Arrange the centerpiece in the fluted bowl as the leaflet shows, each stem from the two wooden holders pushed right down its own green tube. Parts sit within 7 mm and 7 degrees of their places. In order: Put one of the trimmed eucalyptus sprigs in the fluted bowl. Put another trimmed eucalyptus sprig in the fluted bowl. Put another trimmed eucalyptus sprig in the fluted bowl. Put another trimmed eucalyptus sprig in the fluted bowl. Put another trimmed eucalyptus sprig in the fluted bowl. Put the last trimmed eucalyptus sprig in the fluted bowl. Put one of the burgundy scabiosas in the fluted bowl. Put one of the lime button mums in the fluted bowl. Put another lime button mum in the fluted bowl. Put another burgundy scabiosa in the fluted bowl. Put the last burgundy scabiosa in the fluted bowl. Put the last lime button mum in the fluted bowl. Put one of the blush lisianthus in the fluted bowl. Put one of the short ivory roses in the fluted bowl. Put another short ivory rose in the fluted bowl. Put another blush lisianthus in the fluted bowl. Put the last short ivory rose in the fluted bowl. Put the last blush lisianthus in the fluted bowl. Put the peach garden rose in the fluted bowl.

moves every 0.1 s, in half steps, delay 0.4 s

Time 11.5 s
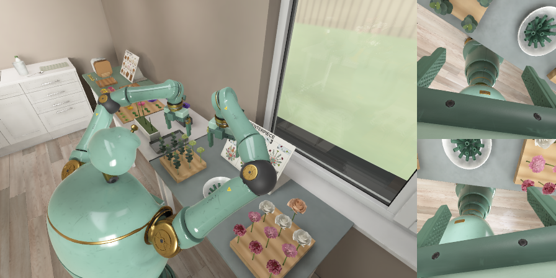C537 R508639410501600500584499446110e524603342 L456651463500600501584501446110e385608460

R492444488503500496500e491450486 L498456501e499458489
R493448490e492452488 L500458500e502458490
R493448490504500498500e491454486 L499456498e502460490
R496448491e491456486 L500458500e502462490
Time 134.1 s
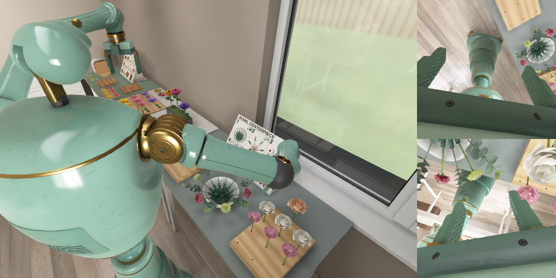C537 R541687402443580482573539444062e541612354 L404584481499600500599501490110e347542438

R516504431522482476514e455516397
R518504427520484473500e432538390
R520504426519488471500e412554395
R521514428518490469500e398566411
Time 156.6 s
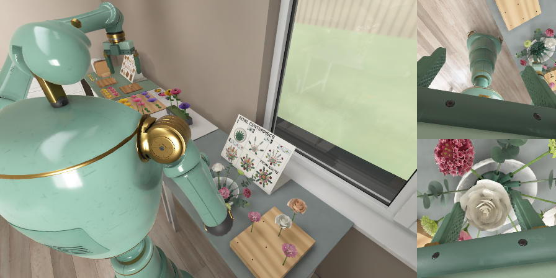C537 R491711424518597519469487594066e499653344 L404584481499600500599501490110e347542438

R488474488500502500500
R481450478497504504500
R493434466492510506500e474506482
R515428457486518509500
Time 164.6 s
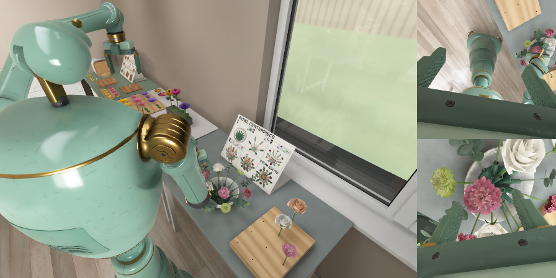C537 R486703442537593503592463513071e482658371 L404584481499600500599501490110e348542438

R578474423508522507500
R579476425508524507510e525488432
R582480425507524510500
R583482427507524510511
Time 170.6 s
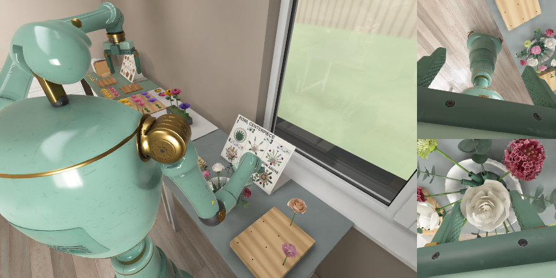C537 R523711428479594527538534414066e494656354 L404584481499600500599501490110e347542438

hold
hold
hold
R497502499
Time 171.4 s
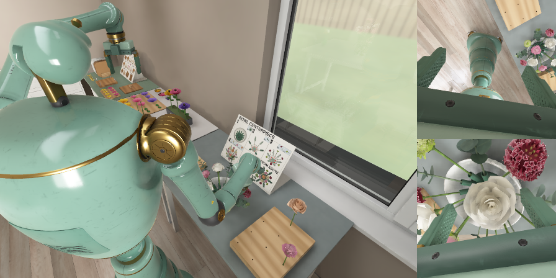C537 R523712428479594527538533414093e493656354 L404584481499600500599501490110e347542438

R538450460
R545448441499500498500e524488458
R545456423496500495500e517486448
R544464410495500494500e515482439
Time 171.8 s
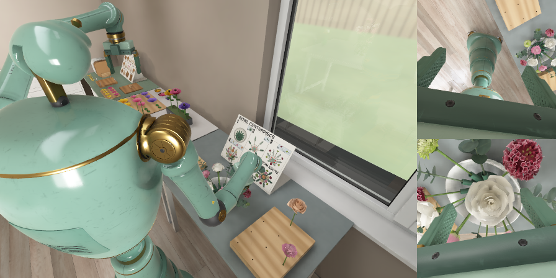C537 R525708427479594527538533414093e494656353 L404584481499600500599501490110e347542438

R544472406494500492500e511478435
R543478404493500490500e505478436
R542482402492502488500e499480438
R541486401492502488500e494480441
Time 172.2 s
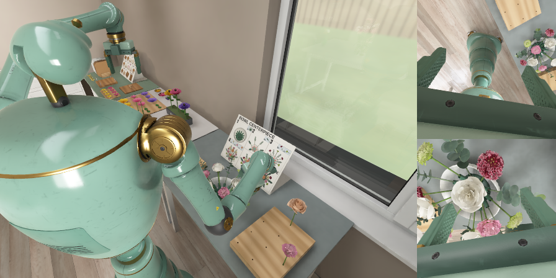C537 R534698413482595526539531413093e499653344 L404584481499600500599501490110e347542438

R541490401490502487500e488482448
R543492400490502487500e484482452
R541496401489504485500e479486457
R543500400490504485500e477488460
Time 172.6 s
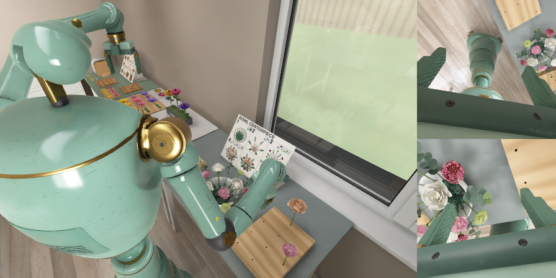C537 R543693392490597521540524411093e500649330 L404584481499600500599501490110e347542438

R543506400490504485500e476490467
R543512400489504485500
R542524407489504485500
R540534417490504485500
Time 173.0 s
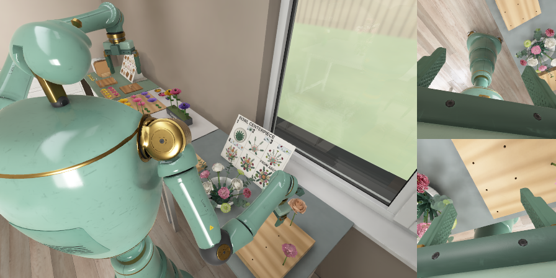C537 R552692371500599514540513409093e496645320 L404584481499600500599501490110e347542438

R529546440491504486500
R520554464493502490500
R510554484
R503548496
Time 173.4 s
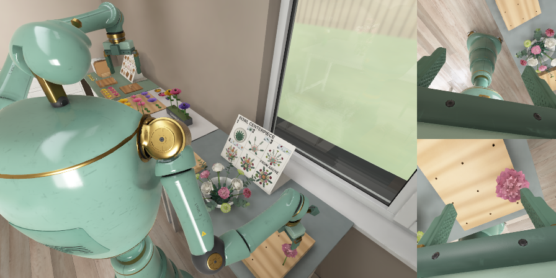C537 R561695350510599507539503408093e492643314 L404584481499600500599501490110e347542438

R499530503
hold
R498500501
hold
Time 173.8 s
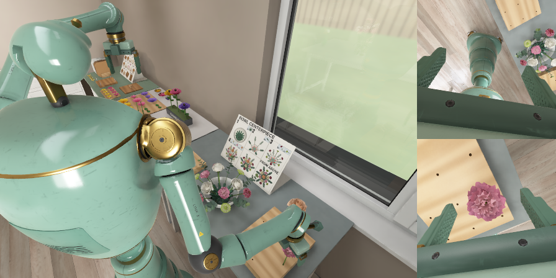C537 R565705343515599503538497407093e490644315 L404584481499600500599501490110e347542438

R500500500500500500460
R500500500500500500460
R500500500502500499460
R500498500502500499490
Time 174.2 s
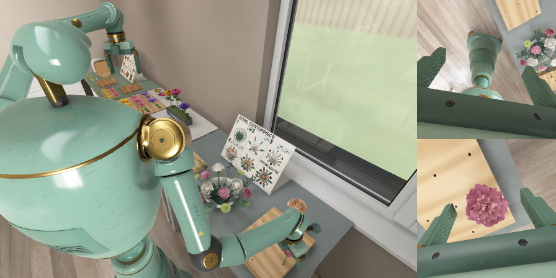C537 R565709343516599503538497407093e489645316 L404584481499600500599501490110e347542438

R500494500500500500490
R500468500500500500490
R499440503e501492488
R494416510
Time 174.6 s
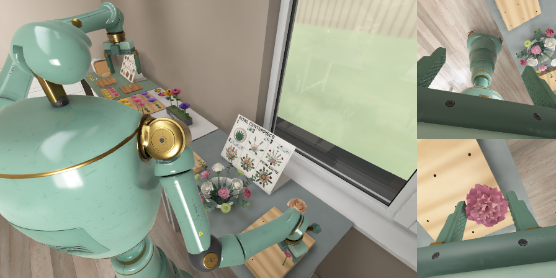C537 R565709343516599504538497407056e489645316 L404584481499600500599501490110e347542438

R487406524
R474408543500498504500
R464420564503492507500
R454434580506484513500e537480494
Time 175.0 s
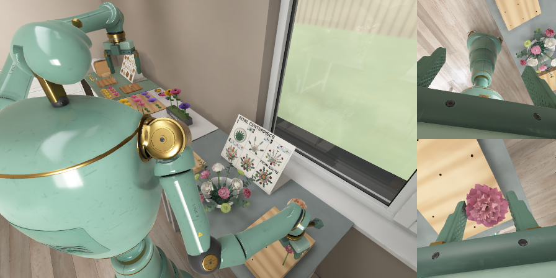C537 R565700344516599504538497407056e489644314 L404584481499600500599501490110e347542438

R446446588509478518500e548476499
R445454595509472520500e558472506
R445462599510470522500e567472515
R446468601509468523500e570474526
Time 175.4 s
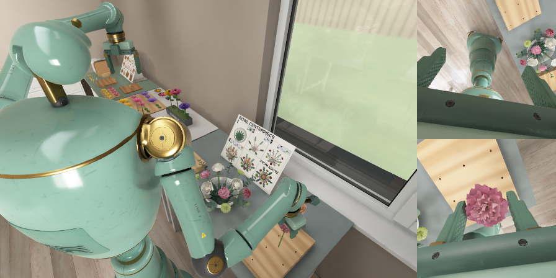C537 R559681354514599506541500409056e492640310 L404584481499600500599501490110e347542438

R448474600508466521500e569480538
R451478601509464518500e566484550
R452484603509464518500e563488563
R456488603506464517500e560490575
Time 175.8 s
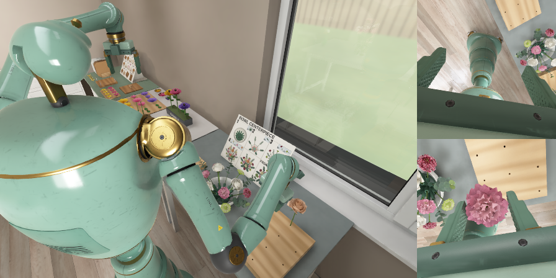C537 R548672375498599513557512419056e504635311 L404584481499600500599501490110e347542438

R461494603505464515500e554494585
R463500604506464513500e547496593
R466504605505464511500e537498600
R472510604504464509500e524502610
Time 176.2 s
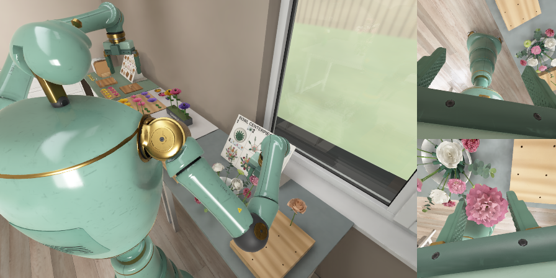C537 R538669394483597515572523435056e518631321 L404584481499600500599501490110e347542438

R477518606503462507500e509508617
R483530603503462505500e490516622
R488540601504464505500e471522625
R494554594504466503500e455524624
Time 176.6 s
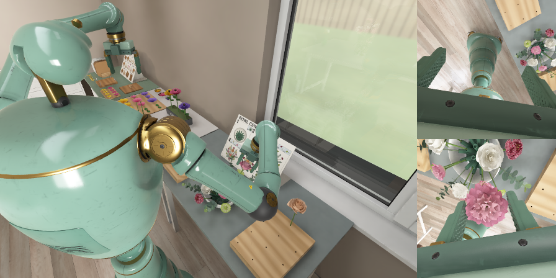C537 R530670419469594510585533459056e529629341 L404584481499600500599501490110e348542438

R497566581502468499500
R498572556503470496500
R496574533503474496500
R494568510501484497500
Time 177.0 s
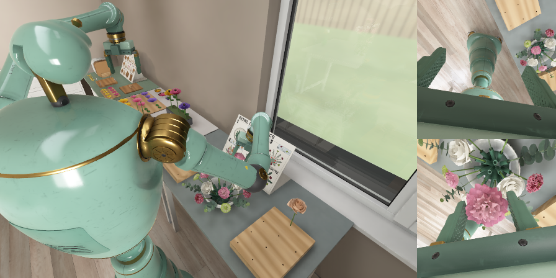C537 R527677440462592501591538484056e528632367 L404584481499600500599501490110e347542438

R493554499501490497500
R496530495
hold
hold
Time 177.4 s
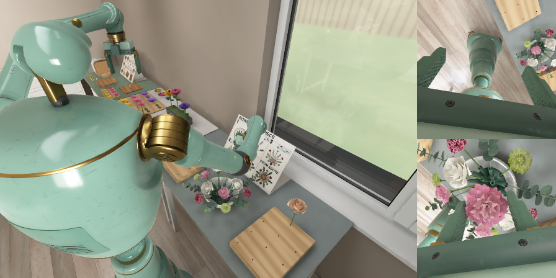C537 R526693450462592493592538503056e518634388 L404584481499600500599501490110e347542438

hold
R500508496
R496518491
R488532488
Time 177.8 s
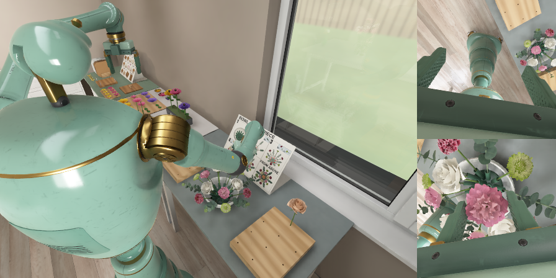C537 R526698450463593492593537506056e515636390 L404584481499600500599501490110e347542438

R482542486
R482546484
R482542486
R489524492
hold
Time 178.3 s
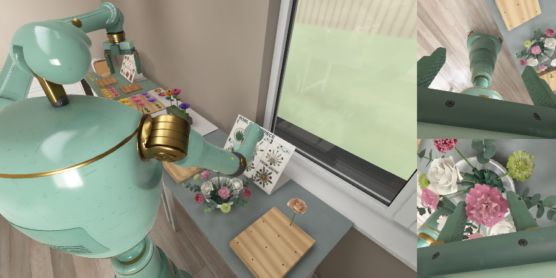C537 R525701449463593492593537506056e514637389 L404584481499600500599501490110e347542438

hold
R498504496500500500515
hold
hold
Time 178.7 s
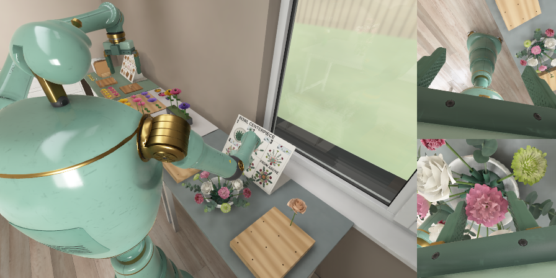C537 R521710446463593493593537506056e512640387 L404584481499600500599501490110e347542438

hold
R506484504
R520464508
R536446501
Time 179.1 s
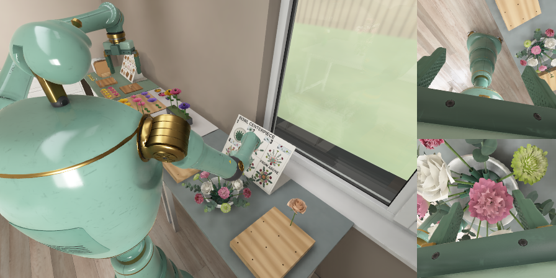C537 R521711446463593493593537506071e512640387 L404584481499600500599501490110e347542438

R548438479
R557436457
R563438441
R567442431
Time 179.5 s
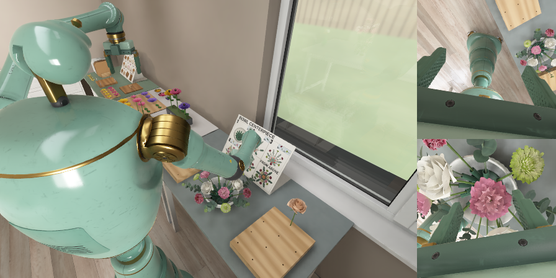C537 R523707447463593493593537506071e513639387 L404584481499600500599501490110e347542438

R568448428e542476444
R567454426501498497517e536476441
R570460424504498494500e533476431
R571464422508500489532e526478425
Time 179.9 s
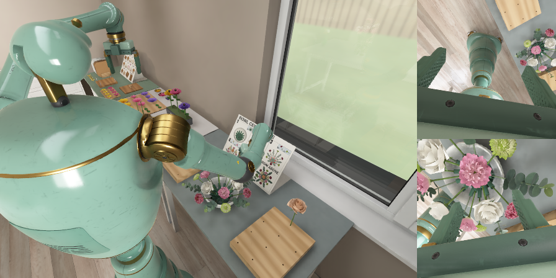C537 R533696441464593493593537506071e521635379 L404584481499600500599501490110e347542438

R573472421511500486500e516486422
R575480420513498481505e504494425
R575488420512498479500e491504431
R575498420511500477500e483512442
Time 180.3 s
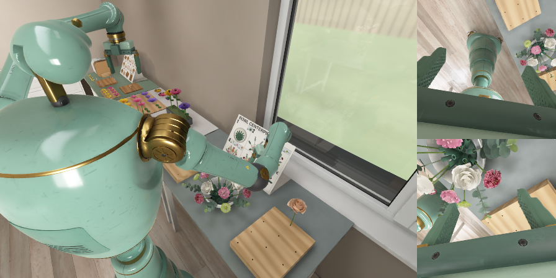C537 R547685426465594494593535507085e530630365 L404584481499600500599501490110e347542438

R574510418511500477500e475520452
R569530423510500480500
R561550429507500483500
R545566445503500488500
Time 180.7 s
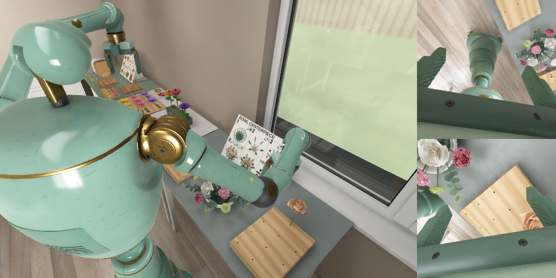C537 R565679407479598503597521511108e531629349 L404584481499600500599501490110e347542438

R525574468
R511572486
R502562495
R500544500
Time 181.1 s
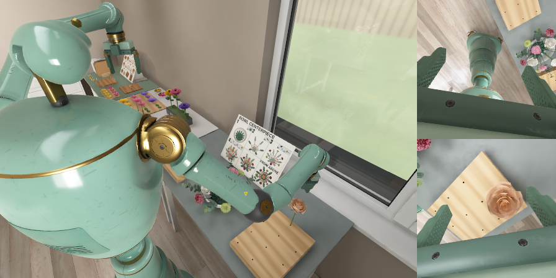C537 R580684390492599511599506512108e526633342 L404584481499600500599501490110e347542438

hold
R498504501
hold
hold
